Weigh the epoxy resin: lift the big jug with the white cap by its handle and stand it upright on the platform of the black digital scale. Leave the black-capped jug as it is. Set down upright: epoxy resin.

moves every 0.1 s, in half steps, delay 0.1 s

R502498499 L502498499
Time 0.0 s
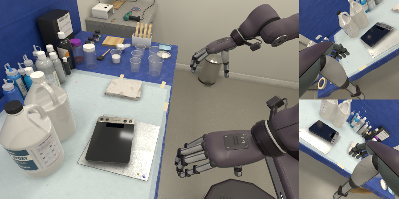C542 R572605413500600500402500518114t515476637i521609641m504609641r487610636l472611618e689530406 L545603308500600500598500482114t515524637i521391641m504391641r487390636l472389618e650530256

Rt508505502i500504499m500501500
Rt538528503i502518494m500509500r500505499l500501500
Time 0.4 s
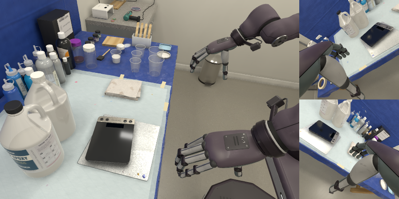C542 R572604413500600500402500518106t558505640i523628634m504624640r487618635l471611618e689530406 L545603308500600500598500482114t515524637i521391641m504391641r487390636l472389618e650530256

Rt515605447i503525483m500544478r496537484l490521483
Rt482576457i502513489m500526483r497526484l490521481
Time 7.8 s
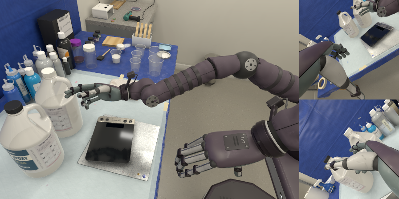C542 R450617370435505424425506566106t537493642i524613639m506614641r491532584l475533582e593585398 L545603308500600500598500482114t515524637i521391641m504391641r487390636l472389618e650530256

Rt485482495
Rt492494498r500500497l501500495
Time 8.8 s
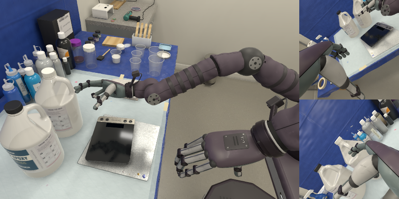C542 R452620385424506435435505576114t515475637i523609641m507609641r491532570l478531563e595580397 L544603308500600500598500482114t515524637i521391641m504391641r487390636l472389618e650530256

R476502547
R466500526500504500500
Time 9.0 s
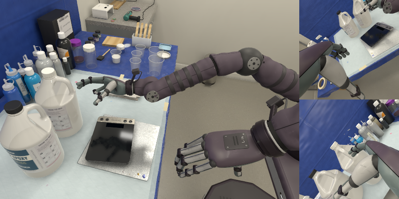C542 R450621390422506437438505578114t515475637i523609641m507609641r491532570l478531563e594582398 L544603308500600500598500482114t515524637i521391641m504391641r487390636l472389618e650530256

R459498511
R458498502
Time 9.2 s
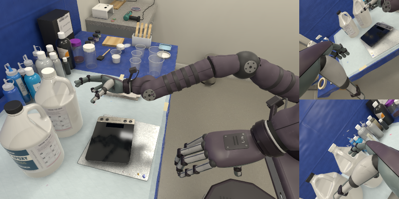C542 R448621391422507438438505578114t515475637i523609641m507609641r491532570l478531563e593584397 L544603308500600500598500482114t515524637i521391641m504391641r487390636l472389618e650530256

R461496497
R470498489500500500500
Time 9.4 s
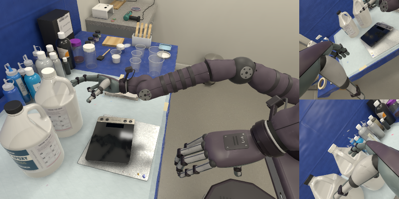C542 R444621391422507438438505578114t515475637i523609641m507609641r491532570l478531563e591589396 L544603308500600500598500482114t515524637i521391641m504391641r487390636l472389618e650530256

R485498481500498500500
R498498472500496500500
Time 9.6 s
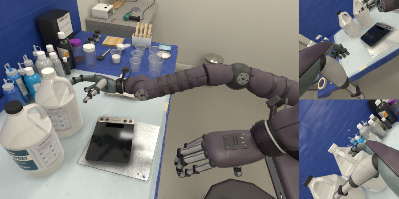C542 R441621390422507438438505578114t515475637i523609641m507609641r491532570l478531563e589594393 L544603308500600500598500482114t515524637i521391641m504391641r487390636l472389618e650530256

R509498469
R515496469500496500500
